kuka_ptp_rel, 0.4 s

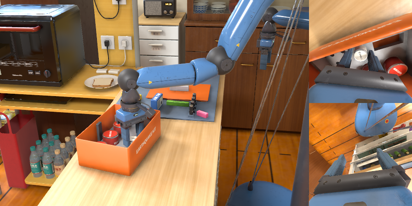R joints 1 -50 144 0 -94 -1, 145 -218 120, 0 0 -100, 0 100 0, 94. L joints 41 22 69 0 -92 -67, 450 535 45, 0 -1 -100, 44 90 -1, 47. Torso joints 794. Base. Camera -119 1525 707, 40 -82 -42, -90 -43 -3

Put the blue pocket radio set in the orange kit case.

R: PTP_REL {A1 0.55, A2 -0.06, A3 0.01, A4 0.03, A5 0.06, A6 -0.55}
L: PTP_REL {A1 -1.53, A2 -1.21, A3 13.15, A4 -0.02, A5 -11.76, A6 -0.86}
